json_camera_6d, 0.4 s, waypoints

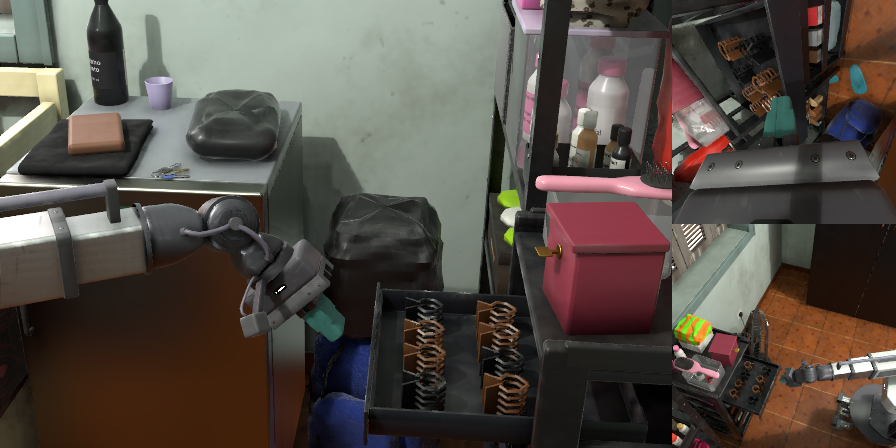R -4 125 1111, 69 68 25, -72 60 36, 0. Camera 1408, 1 -90 -43
{"arm": {"position": [-0.004, 0.125, 1.111], "rotation": [-0.092, 0.425, -0.900, -0.719, 0.597, 0.355], "gripper": 0.000}}

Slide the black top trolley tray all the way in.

{"arm": {"position": [-0.005, 0.166, 1.131], "rotation": [-0.092, 0.425, -0.900, -0.707, 0.609, 0.360], "gripper": 0.000}}
